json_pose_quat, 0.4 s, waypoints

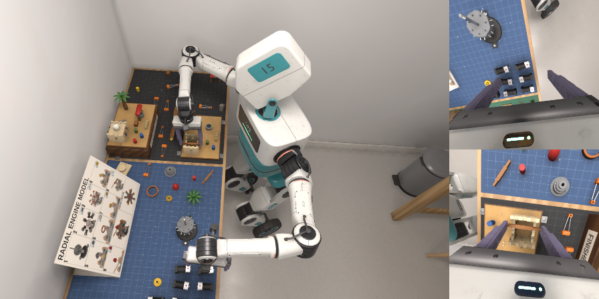R 355 -173 78, -2 14 -99, 90 -42 -8, 91. L 480 421 168, 0 0 -100, -88 47 0, 128. Base. Camera 538 615 1314, -23 -48 -85, -93 37 4
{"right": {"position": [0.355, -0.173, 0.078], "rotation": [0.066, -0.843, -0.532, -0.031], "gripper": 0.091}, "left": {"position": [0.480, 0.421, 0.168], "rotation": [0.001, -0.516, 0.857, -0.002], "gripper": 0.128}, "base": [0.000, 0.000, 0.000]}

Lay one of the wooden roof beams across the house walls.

{"right": {"position": [0.356, -0.175, 0.075], "rotation": [0.041, -0.835, -0.548, -0.044], "gripper": 0.081}}
